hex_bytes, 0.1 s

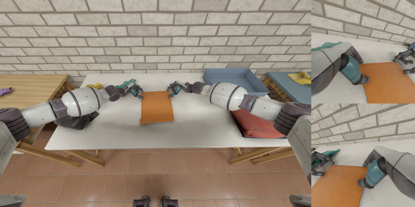R 111 662 635, -72 69 -7, -9 1 100, 33, tips 21 21 153, 22 95 155, 8 54 93. L -114 662 621, 72 69 5, 8 0 -100, 34, tips 21 -21 153, 21 -95 155, 9 -54 93. Base. Head 0 52. Camera 1483, 0 79 62, 100 0 0

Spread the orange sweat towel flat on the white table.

800800800800800800B8C800800800800800800800800800800800800800800800B6C800800800800800800800800800800800800800800
